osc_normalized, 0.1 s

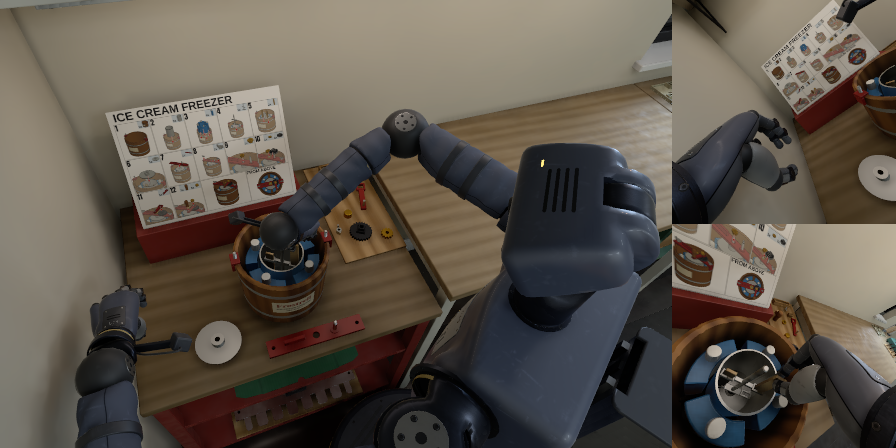R 530 -46 214, 1 -3 -100, 37 -93 3, 0, tips 16 36 125, 17 52 126, 6 45 62, -10 43 56, -22 42 51. L 589 314 296, 29 -18 -94, -80 49 -34, 32, tips 14 -24 124, 24 -70 125, 6 -71 125, -10 -40 66, -21 -39 60. Base. Camera 105 395 1063, 36 -51 -78, -77 -64 6

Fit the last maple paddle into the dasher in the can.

[0.000, 0.000, -0.064, 0.000, 0.000, 0.000, 1.00, 0.000, 0.000, 0.000, 0.000, 0.000, 0.000, 0.000, 0.000, 0.000, 0.000, 0.000, 0.000, 0.000, 0.000, 0.000, 0.000, 0.000, 0.000, 0.000, 0.000, 0.000, 0.34, 0.000, 0.000, 0.000, 0.000, 0.000, 0.000, 0.000, 0.000, 0.000, 0.000, 0.000, 0.000, 0.000, 0.000, 0.000, 0.000, 0.000, 0.000]
